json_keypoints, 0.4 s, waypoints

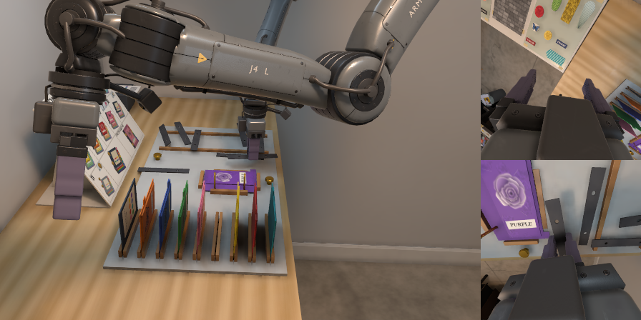R 94 -264 872, 0 0 -100, -32 -95 0, 21. L 635 266 1177, 25 27 -93, -12 -94 -31, 94. Base. Camera 657 779 1496, -39 -78 -48, -90 43 4
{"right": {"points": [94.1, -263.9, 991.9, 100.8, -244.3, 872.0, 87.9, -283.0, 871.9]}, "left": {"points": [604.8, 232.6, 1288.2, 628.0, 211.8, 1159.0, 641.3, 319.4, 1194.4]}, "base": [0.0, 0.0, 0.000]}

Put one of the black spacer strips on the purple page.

{"right": {"points": [159.1, -206.7, 1032.0, 163.5, -197.3, 912.1, 155.5, -215.7, 912.0]}, "left": {"points": [605.0, 233.4, 1288.3, 628.2, 212.7, 1159.1, 641.5, 320.3, 1194.6]}, "base": [0.0, 0.2, 0.000]}
